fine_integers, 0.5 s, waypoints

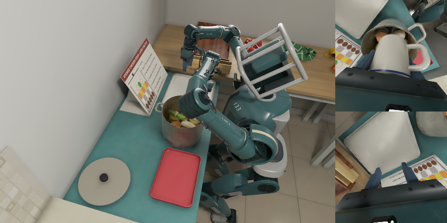R 398 -281 235, 0 1 -100, 29 96 1, 57. L 304 -23 252, 17 13 -98, -57 82 1, 81. Base. Camera 252 782 985, 16 -67 -73, -97 -26 3
39802,-28140,23534,4557,31044,115,5720,30449,-2278,25244,-8756,28025,1038,8132,0,0,0

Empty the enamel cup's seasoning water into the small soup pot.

39839,-28126,23504,4563,31157,200,5720,29842,-2729,24972,-9334,29908,106,6750,-51,-26,2
